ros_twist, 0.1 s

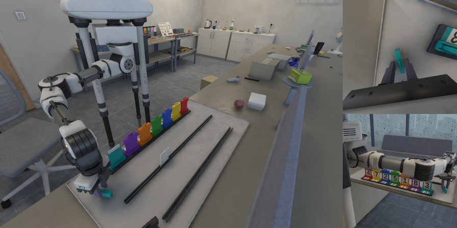R 772 -238 38, 0 0 -100, -80 60 0, 26. Base. Camera 1147 -172 567, -73 39 -56, 46 89 2

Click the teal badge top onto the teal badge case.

twist: {linear: {x: -0.004, y: -0.004, z: -0.044}, angular: {x: 0.00, y: 0.00, z: 0.00}}
gripper: {position: 0.000}
cmd_vel: {linear: {x: 0.000, y: 0.000}, angular: {z: 0.00}}
